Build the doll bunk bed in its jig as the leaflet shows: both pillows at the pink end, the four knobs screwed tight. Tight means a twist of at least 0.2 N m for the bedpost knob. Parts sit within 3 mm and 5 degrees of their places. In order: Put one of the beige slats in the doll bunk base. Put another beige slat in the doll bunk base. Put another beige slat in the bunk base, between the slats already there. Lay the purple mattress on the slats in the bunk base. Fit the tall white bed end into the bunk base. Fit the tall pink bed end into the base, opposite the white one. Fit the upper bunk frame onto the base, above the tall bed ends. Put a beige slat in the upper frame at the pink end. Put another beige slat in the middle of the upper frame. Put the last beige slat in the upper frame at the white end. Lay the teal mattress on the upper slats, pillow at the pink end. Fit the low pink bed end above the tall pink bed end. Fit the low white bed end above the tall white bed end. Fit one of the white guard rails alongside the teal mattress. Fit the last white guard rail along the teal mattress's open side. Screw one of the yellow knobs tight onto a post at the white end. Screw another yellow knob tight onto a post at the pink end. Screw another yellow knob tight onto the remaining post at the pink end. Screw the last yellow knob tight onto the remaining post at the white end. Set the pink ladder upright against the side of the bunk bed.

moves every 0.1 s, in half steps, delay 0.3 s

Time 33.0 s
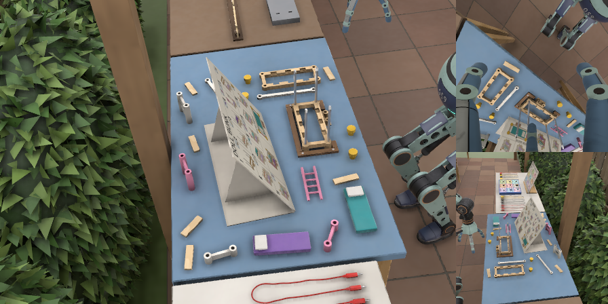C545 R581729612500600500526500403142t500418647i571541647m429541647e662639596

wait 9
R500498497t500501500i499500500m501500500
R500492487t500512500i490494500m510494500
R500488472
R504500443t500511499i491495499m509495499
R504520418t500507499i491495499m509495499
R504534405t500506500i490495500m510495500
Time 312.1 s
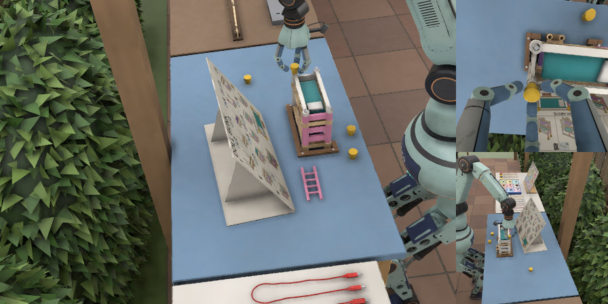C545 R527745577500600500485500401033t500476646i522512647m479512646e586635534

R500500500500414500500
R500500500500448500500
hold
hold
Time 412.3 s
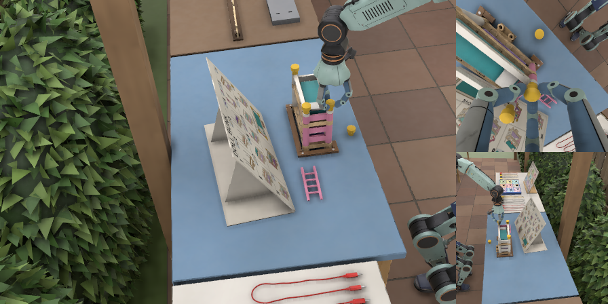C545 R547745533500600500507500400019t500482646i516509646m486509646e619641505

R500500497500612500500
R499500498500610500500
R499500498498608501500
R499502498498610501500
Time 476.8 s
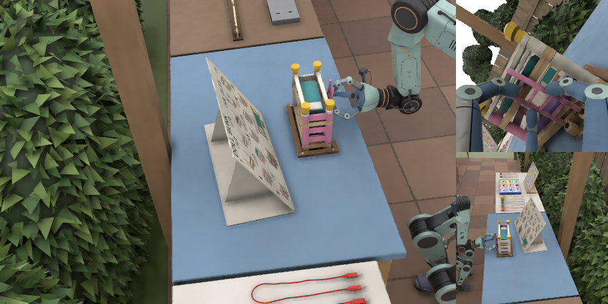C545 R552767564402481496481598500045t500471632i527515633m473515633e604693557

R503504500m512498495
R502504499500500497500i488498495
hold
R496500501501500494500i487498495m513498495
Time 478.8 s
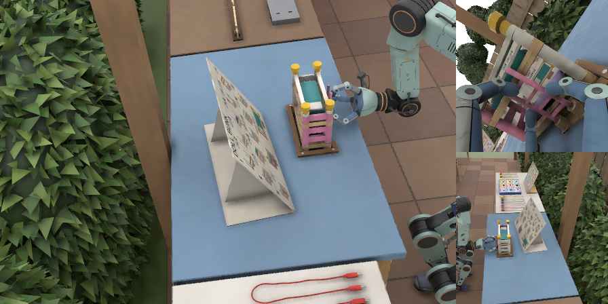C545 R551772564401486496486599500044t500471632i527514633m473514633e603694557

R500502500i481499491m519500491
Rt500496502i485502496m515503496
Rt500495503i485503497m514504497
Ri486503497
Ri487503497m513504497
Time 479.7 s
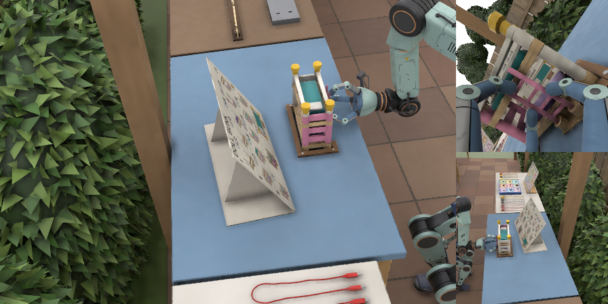C545 R551771564401486496486599500047t500466635i526515635m473516635e603694557

R506506501i491504498m509505498
Ri492504498m508505498
Ri493505498
Rm507504498
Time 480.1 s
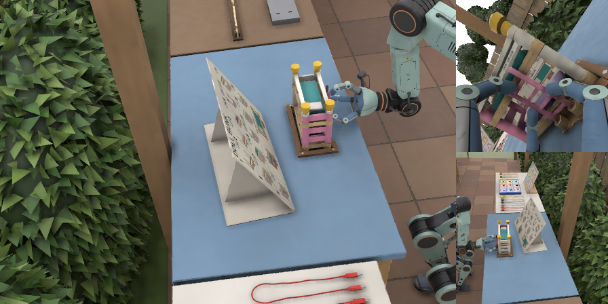C545 R552771564401486496486599500048t500466635i526516636m474517636e604694558

Ri494504498m506504498
Rt500498502i497505501m503505501
R501502502t500497503i498505502m502505502
R503502500i499505503m501505503
Rt500499502i499504502m501504502
Ri501501502m499501502
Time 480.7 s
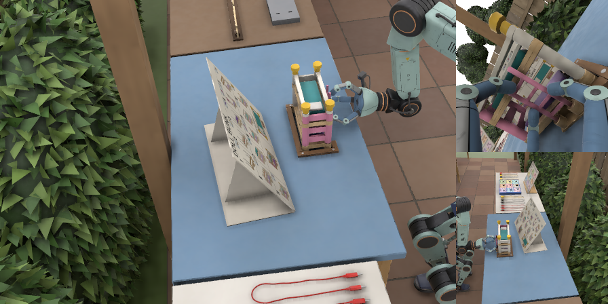C545 R552772564401486496486599500052t500465636i527520637m473520637e604694558

Ri502499501m497500501
Ri504497500m495497500
R503500500i505496500m495496500
R508502501t500499501m496496500
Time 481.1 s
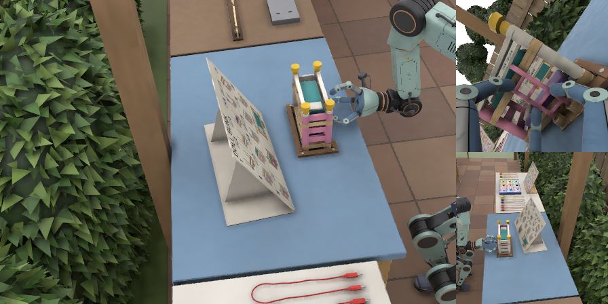C545 R552772564401486496486599500057t500463639i527524640m473524640e604694558

R522502503i503498500
R535502505
R545496521
R550490534
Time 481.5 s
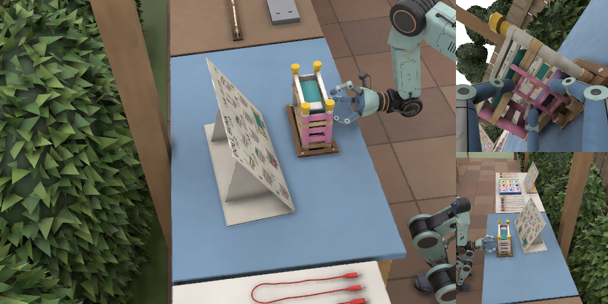C545 R553772564401486496486599500059t500463639i532520640m468520640e604695558

R548484544
R541480549
R534480542
R525486531
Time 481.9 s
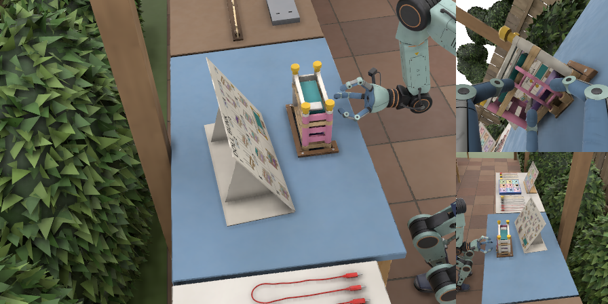C545 R564771569401486496486599500060t500462640i533519640m467519640e614693566

R512492518
hold
hold
hold
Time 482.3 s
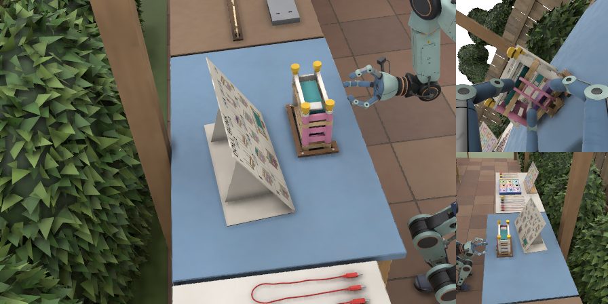C545 R570767577401486496486599500060t500462640i533519640m467519640e620690569

R491504489502500499500t500500499i499500499m500500499
R480508478500500497500
R471512470499500496500
R467514465501500494500
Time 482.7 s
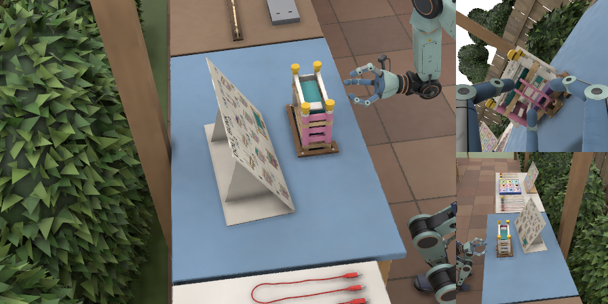C545 R570767577401486496486599500060t500462640i533519640m467519640e620690569

R464514462
R462512461500500497500
R457510468500500497500
R454506475500500497500
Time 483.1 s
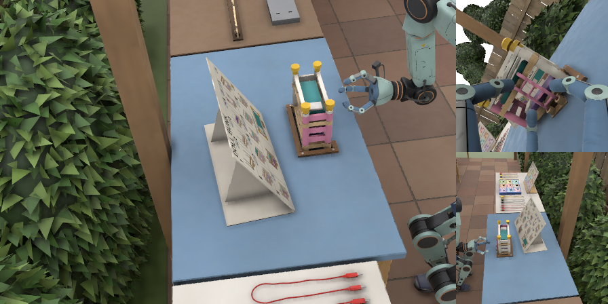C545 R563770569401489495489599500059t500462639i532519639m467519639e613691564

R458502485
R464498493
R473498498
R480498498
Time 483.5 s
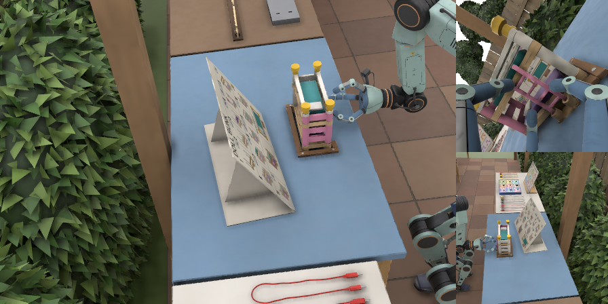C545 R553772564401491495491600500059t500462639i532519639m467519639e605691558

hold
R497500500
hold
R500500500
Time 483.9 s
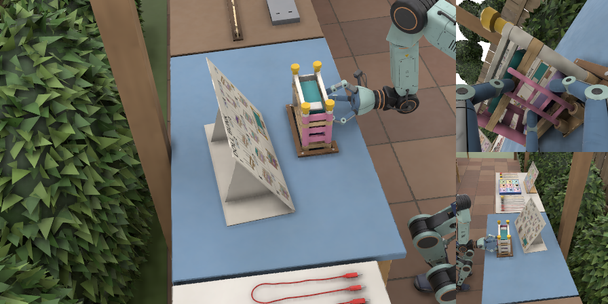C545 R549771564401491495491600500059t500462639i532519639m467519639e603691556

Rt500502498i496497494m504497494
Rt500505495
Rm504498495
Rt500503496i501500500m500501500
Rt500501500i499500500m502500500
Rt500499504i495498499m505497499
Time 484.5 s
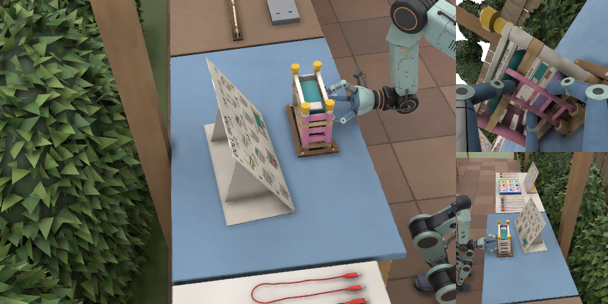C545 R549771564401491495491600500051t500466635i529516634m471516634e603691556

Rt500500504i494497498m506496498
Rt500501502i493496496m507496496
Rt500504498
Rm506498497
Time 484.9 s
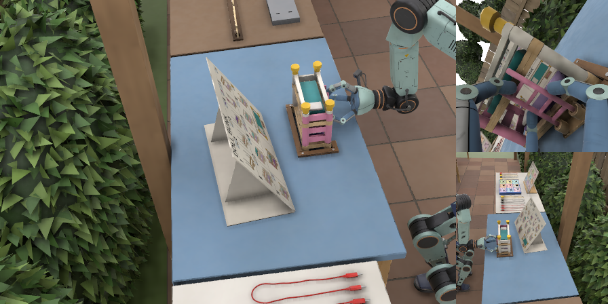C545 R549771564401491495491600500050t500466637i528516634m472515634e603691556

Ri495498498
Ri495498498
hold
hold
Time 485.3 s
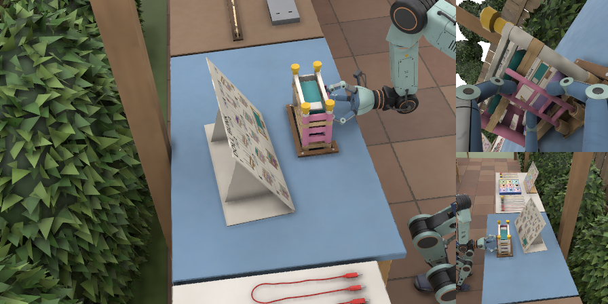C545 R549771564401491495491600500048t500467636i528515633m472515633e603691556

R503496500
R506492501
R508496501
R508502501
R507508502
R501510502
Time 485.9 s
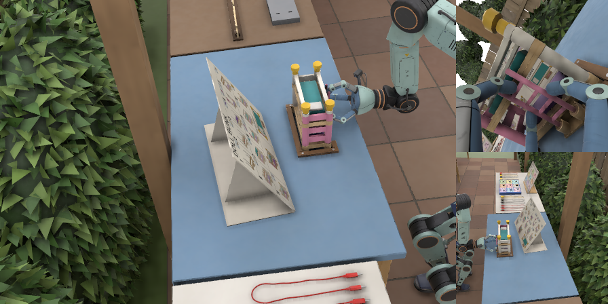C545 R549771564401491495491600500048t500467636i528515633m472515633e604690556

R496508501i495499498m505499498
R493504501
hold
Rt500504498i496501499
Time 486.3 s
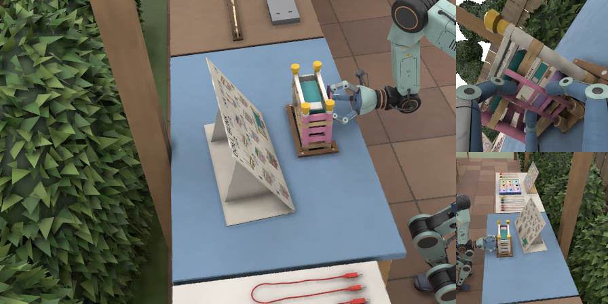C545 R551772564401491495491600501047t500467636i527514633m473514633e604691556

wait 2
R500504500t500502499i498500500m503500500
Rt500500501i500499500m501500500
R503504500t500497503i502501501m498501501
R506502501i503502502m497502502
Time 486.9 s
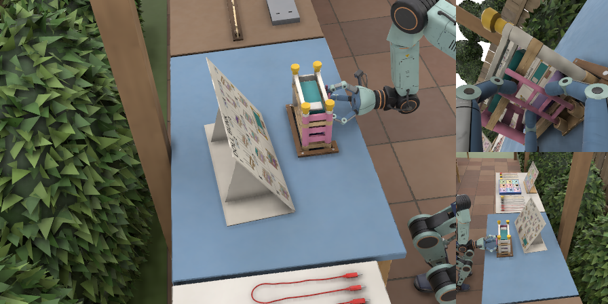C545 R550772564401491495491600501047t500467636i527514632m472513633e604691556

R508500501
R507500499t500500499i502502503m498502503
R503500500i501502502m499502502
Rt500501498m500502501
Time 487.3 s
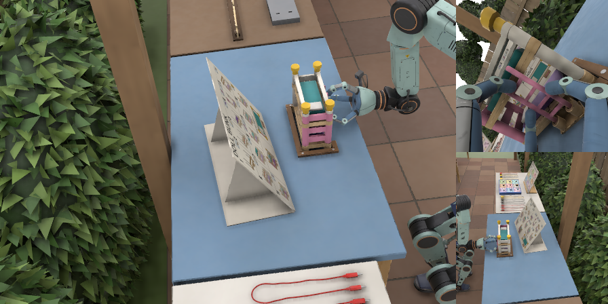C545 R551772564400491495491600500051t500464639i529514634m471514634e604692557

Ri500501500
Ri500501500
Rt500498502i502502504m497502504
R502500499m497502503
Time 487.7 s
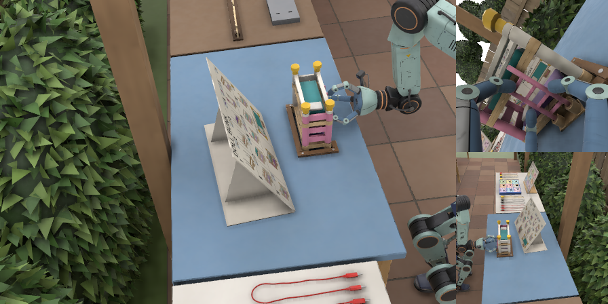C545 R551772564401491495491600500053t500465637i531517636m470517636e604692557

R503500500t500498502m498502503
hold
hold
R503500500
R510500500t500499501
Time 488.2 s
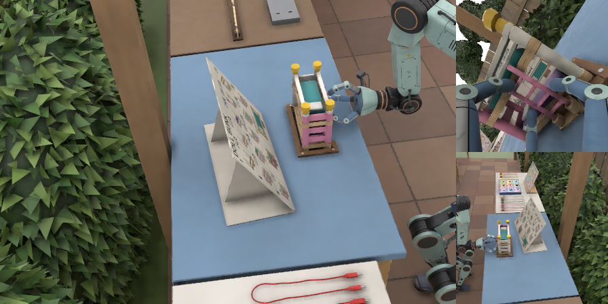C545 R552772564400491496491600500059t500463639i533519640m467519639e604692557

R518502501
R527500502
R541494503
R551488503
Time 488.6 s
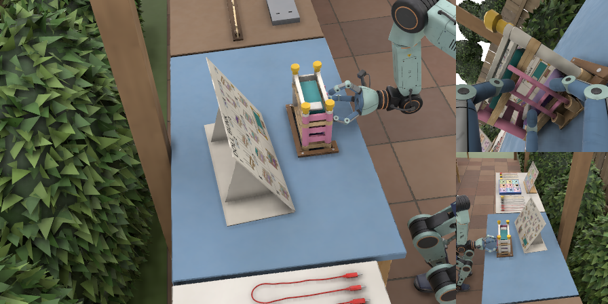C545 R553772564400491495491600500059t500463640i533519640m467519640e605692558

R552480504
R547476504
R537478501
R524486501
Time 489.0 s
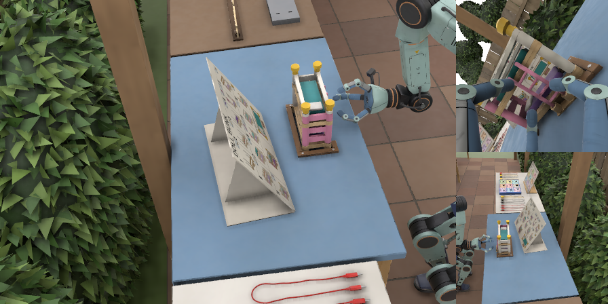C545 R562771564400491496491600500060t500462640i533519640m467519640e611689563

R513492500
hold
R500500500
hold
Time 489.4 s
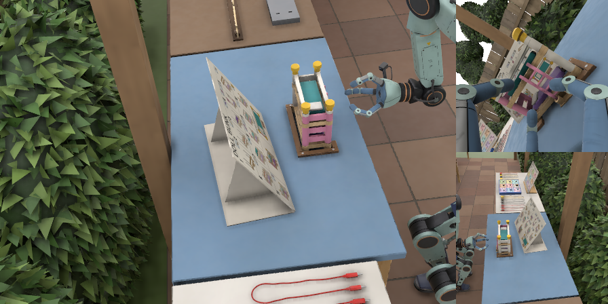C545 R569767565400491496491600500060t500462640i533519640m467519640e616686565

hold
hold
R487506500t500500499i500500499m500500499
R472514500
R459520497
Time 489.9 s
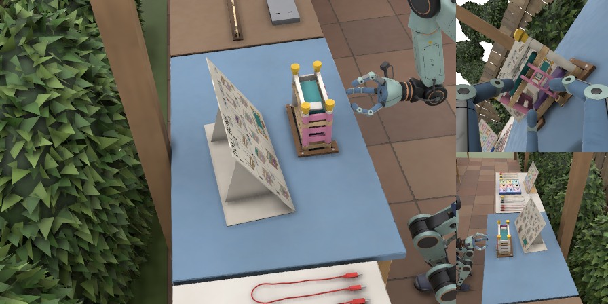C545 R570766565401491495491600500060t500462640i533519640m467519640e616686565

R455520498
R449516497
R449512497
R455506498
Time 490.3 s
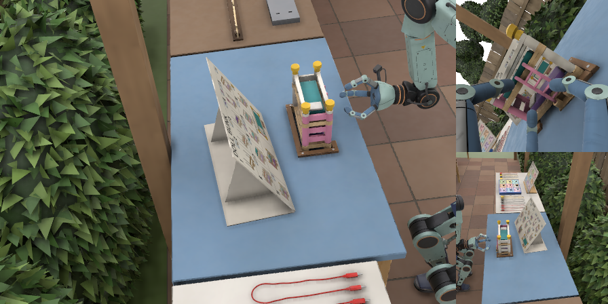C545 R562770564401491495491600500059t500462639i533518639m467519639e610690562

R463500499
R473498498
R480498498
hold
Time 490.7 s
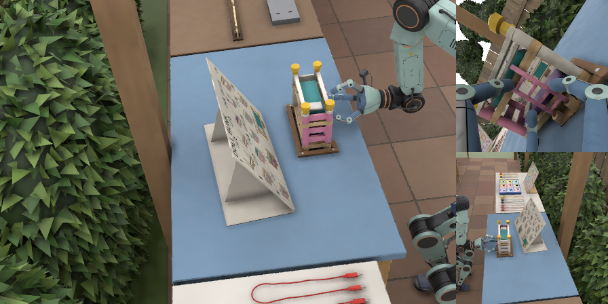C545 R552772564401491495491600500060t500462639i533519639m467519639e605691557

hold
hold
Rt500504496i496498494m505497494
Rt500505495
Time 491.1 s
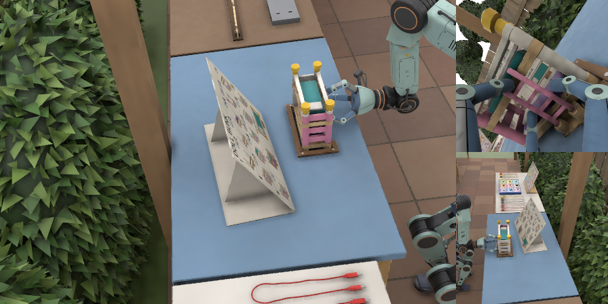C545 R550771564401491495491600500060t500462639i533519639m467519639e604691556

Ri496498495m505497495
Rt500502498i499500500m500500499
Rt500501500i498499500m501499500
Rt500500504i495498499m504498499
Rt500501503i494497497m506497498
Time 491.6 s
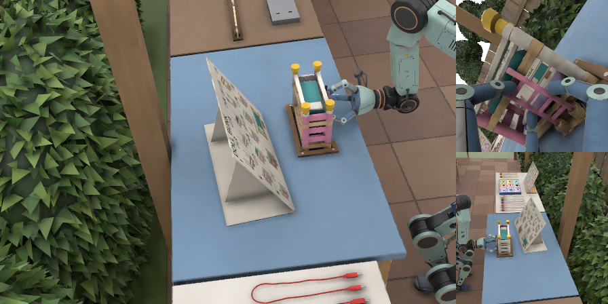C545 R550771564401491495491600500051t500467634i529517634m471516634e604691556

Ri493496496m507497496
Rt500503498i494497497m506497497
Rt500503497
Ri495498498
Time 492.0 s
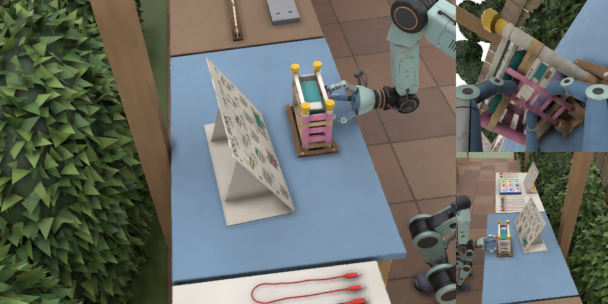C545 R550771564401491495491600500049t500467638i528516634m472516634e604691556

hold
hold
R502496499
R504492499
R507496499
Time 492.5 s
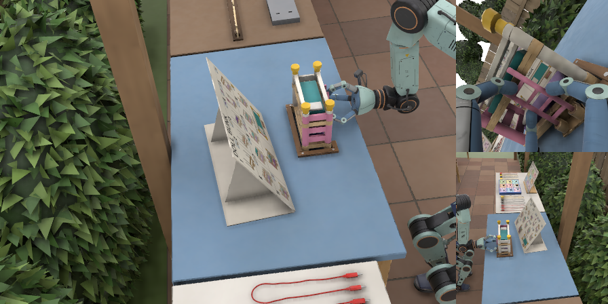C545 R550771564401491495491600500047t500468635i528515633m473515633e604691556

R508502501
R506508501t500501499i493498498m506498498
R503510500
R497506500
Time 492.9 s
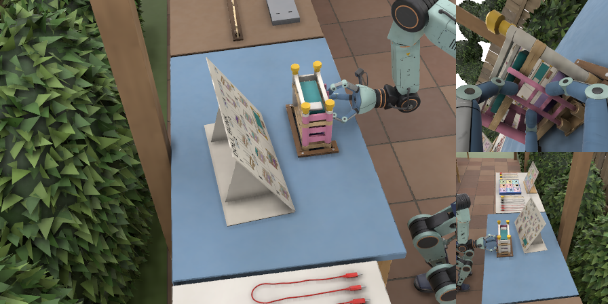C545 R551770564401491495491600501045t500469635i527514633m473514632e604690556

R494502499
R496502501
Ri494499498
hold
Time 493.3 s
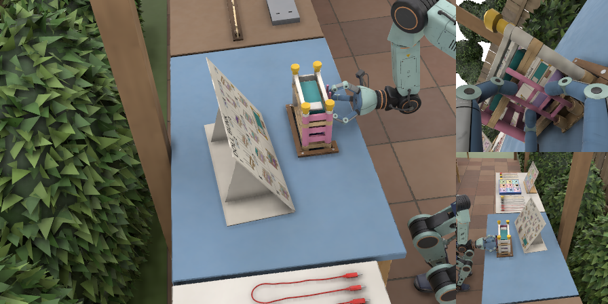C545 R551772564401491495491600501045t500468635i527513633m473513633e604691556

hold
R502502499
R503502500
R503502500
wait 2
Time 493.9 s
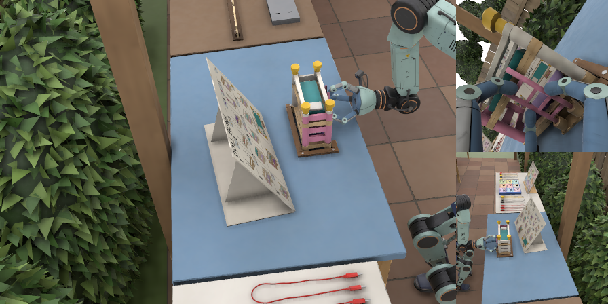C545 R550772564401491495491600501045t500468635i527513633m473513633e604691556

Rt500501500i497500499m503500499
Rt500501500i499500500m501500500
R503502500t500498503i502501500m498501500
Rt500496504i503502501m497502502
hold
Rt500500498i503503503m497503503
Ri502503503m499503502
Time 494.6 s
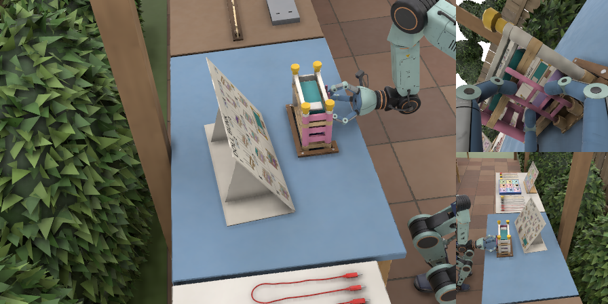C545 R551772564401491496491600500047t500467636i528513633m472513633e604691557

Ri501503502
hold
R502500499t500499501
R503500500
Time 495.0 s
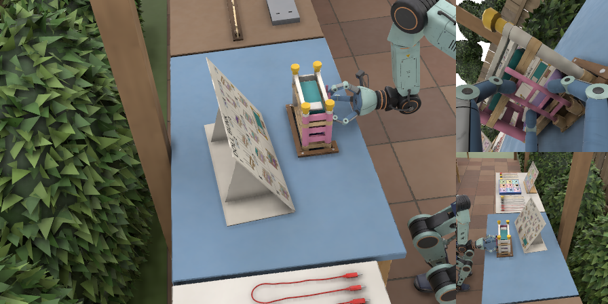C545 R551772564401491495491600500053t500466636i531516636m469516636e604691557

R506500501
R506500501
hold
hold
hold
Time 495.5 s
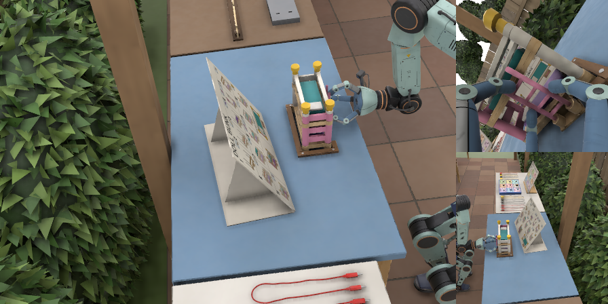C545 R552772564400491496491600500054t500465636i531517636m470517636e605691557

Rt500497503i502502503m498502503
R503500500
R506500501
R510502500
R518502501
R530500502
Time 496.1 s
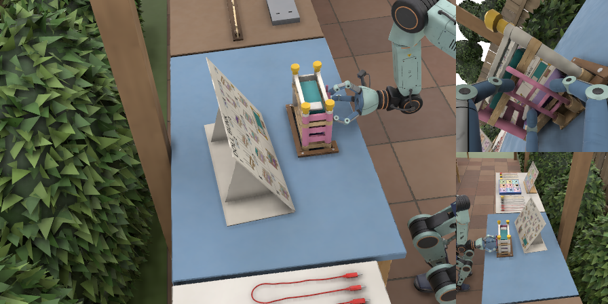C545 R553772564400491496491600500060t500462639i533519639m467519639e605691558

R544494504
R551488503
R552480504
R548476503
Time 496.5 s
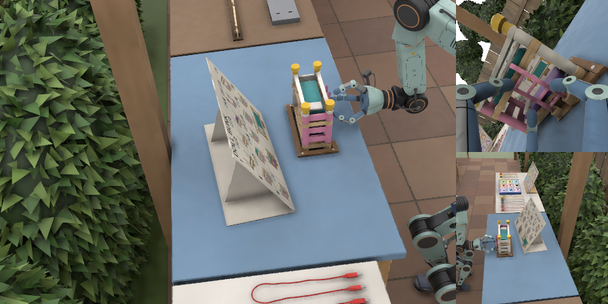C545 R559772564400491496491600500060t500462639i533519639m467519639e608691561

R537480501500498500500
R525486503
R512492503
hold
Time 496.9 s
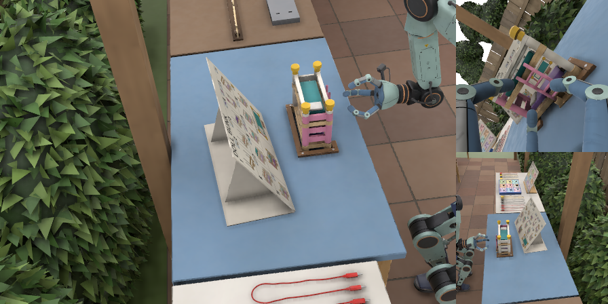C545 R569767564400491496491600500060t500462639i533519639m467519639e615687565

hold
R500500500
hold
hold
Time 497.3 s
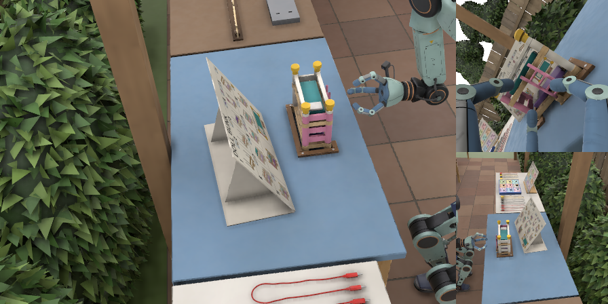C545 R571766565401491495491600500060t500462639i533519639m467519639e617686565

hold
hold
hold
hold
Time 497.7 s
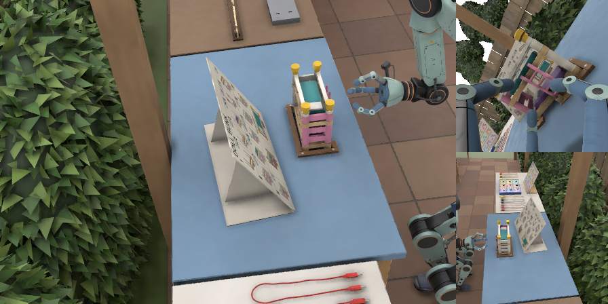C545 R571766565401491495491600500060t500462639i533519639m467519639e617686565

hold
hold
hold
hold
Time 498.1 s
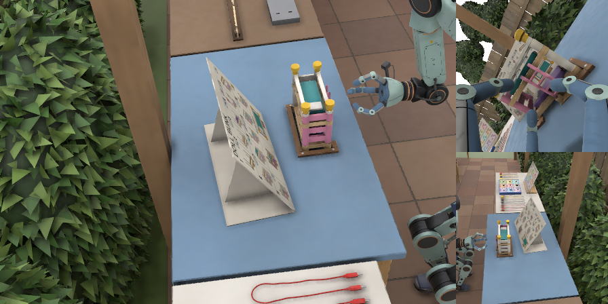C545 R571766565401491495491600500060t500462639i533519639m467519639e617686565

done
